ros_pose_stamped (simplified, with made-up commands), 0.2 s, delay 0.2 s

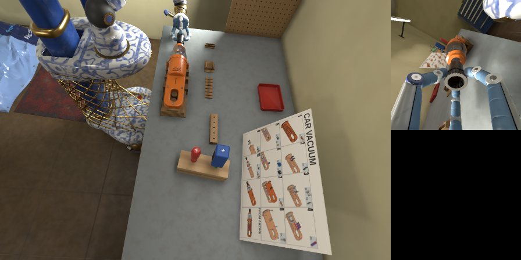R 375 141 843, 9 -99 -5, -1 5 -100, 36, tips 0 -26 146, 23 13 147, -22 13 145. Base. Camera 437 -757 1582, 5 44 -90, 100 5 8
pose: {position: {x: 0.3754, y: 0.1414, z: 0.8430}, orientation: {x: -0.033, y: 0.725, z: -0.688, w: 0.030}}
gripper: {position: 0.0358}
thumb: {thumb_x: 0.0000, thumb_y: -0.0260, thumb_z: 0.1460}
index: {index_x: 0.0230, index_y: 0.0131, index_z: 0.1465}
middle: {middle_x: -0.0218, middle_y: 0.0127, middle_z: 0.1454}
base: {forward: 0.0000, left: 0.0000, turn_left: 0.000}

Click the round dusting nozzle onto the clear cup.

pose: {position: {x: 0.3715, y: 0.1319, z: 0.8445}, orientation: {x: -0.076, y: 0.746, z: -0.658, w: 0.071}}
gripper: {position: 0.0211}
thumb: {thumb_x: 0.0000, thumb_y: -0.0051, thumb_z: 0.1362}
index: {index_x: -0.0032, index_y: -0.0045, index_z: 0.1306}
middle: {middle_x: 0.0008, middle_y: -0.0007, middle_z: 0.1329}
